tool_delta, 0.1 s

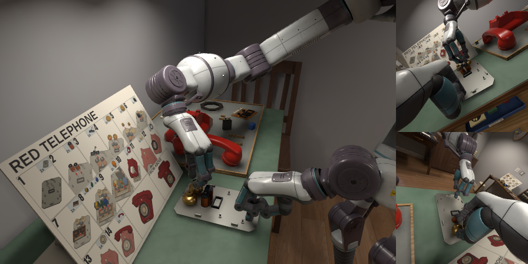R 1 442 629, 2 100 -4, 50 -5 -87, 20, tips 21 38 153, 34 77 155, 9 78 155. L 133 479 519, -25 96 10, 91 27 -31, 0, tips 30 -54 100, 25 -62 154, 8 -54 93. Base. Camera 503, 0 44 90, 100 -1 0

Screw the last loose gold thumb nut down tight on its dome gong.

R499499500500500500500t500500500i500501500m500500500 L499502507499500500500t500499500i498493501m500500500 B500500500
